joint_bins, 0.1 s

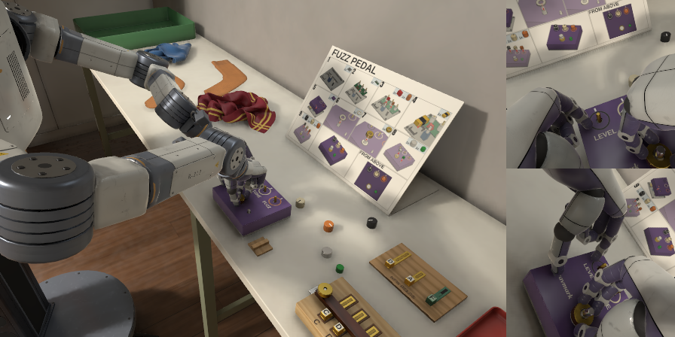R joints 91 41 -109 94 94 -35 -7, 581 -103 55, 0 0 -100, 53 85 0, 16, tips 15 31 124, 25 64 125, 5 61 124, -10 43 56, -22 42 51. L joints 61 20 -77 102 23 -82 109, 582 -29 56, 17 -40 -90, -91 -41 1, 36, tips 14 -12 125, 15 -82 125, 6 -44 74, -10 -40 66, -22 -39 60. Torso joints 651. Base. Camera 521 -760 627, 11 80 -60, 99 -12 1

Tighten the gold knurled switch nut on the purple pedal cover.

128 128 128 128 128 128 128 50 128 127 128 128 129 128 128 129 128 128 128 128 128 128 128 128 128 128 128 128 128 128 94 128 128 128 128 128 128 128 128 128 128 128 128 128 128 128 128 128 128 128
